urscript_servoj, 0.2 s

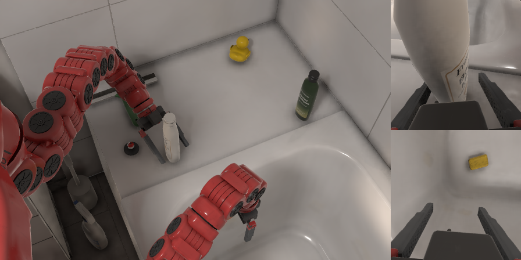R joints 22 17 -33 11 -38 -37 22, 600 24 50, 0 0 -100, 0 -100 0, 80. L joints 37 32 9 -14 40 -28 -150, 527 315 42, 23 -80 -56, -96 -28 0, 80. Torso joints 473. Camera 277 -412 1322, 22 50 -84, 91 -42 -1
servoj([0.3841, 0.2907, -0.5688, 0.1925, -0.6707, -0.6392, 0.3818]) # right
rq_move(0) # right
servoj([0.6401, 0.5508, 0.1591, -0.2447, 0.6921, -0.4807, -2.6185]) # left
rq_move(0) # left
set_torso([0.473])

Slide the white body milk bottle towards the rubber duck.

servoj([0.6326, 0.5555, 0.1570, -0.2534, 0.6988, -0.4723, -2.6260]) # left
